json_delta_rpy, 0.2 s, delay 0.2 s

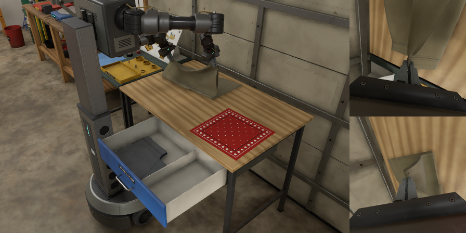R 616 -250 377, 40 0 -92, -92 -3 -40, 3. L 587 161 283, 41 0 -91, -91 -2 -41, 5. Base. Camera -678 -1527 1226, 50 66 -56, 79 -62 -3

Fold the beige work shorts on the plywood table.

{"right": {"position": {"x": 17.1, "y": 0.7, "z": -17.9}, "rotation": {"roll": 0.0, "pitch": -1.3, "yaw": -0.1}, "grip": 0.00}, "left": {"position": {"x": 7.7, "y": 0.8, "z": -7.8}, "rotation": {"roll": 0.0, "pitch": 0.5, "yaw": 0.0}}}
